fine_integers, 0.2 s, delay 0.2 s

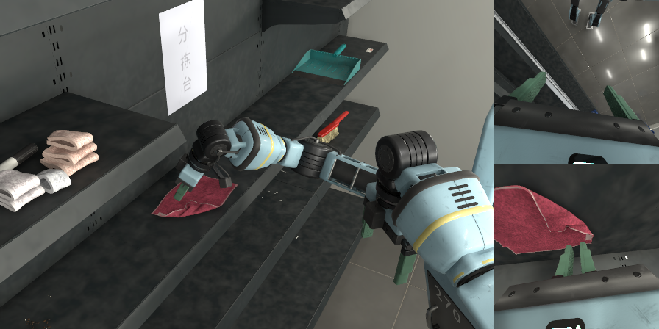R 623 -506 1185, 40 -26 -88, 55 84 1, 14. L 326 -20 1346, 0 0 -100, 0 100 0, 110. Camera 734 515 1949, -23 -80 -55, -96 27 1
62299,-50642,118466,7641,25435,-1811,1409,32600,-2000,134649,3,31400,-16,11000

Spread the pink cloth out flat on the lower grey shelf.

59869,-54124,117683,4447,25751,-1123,1411,32556,-2073,134655,11,31394,-10,11000
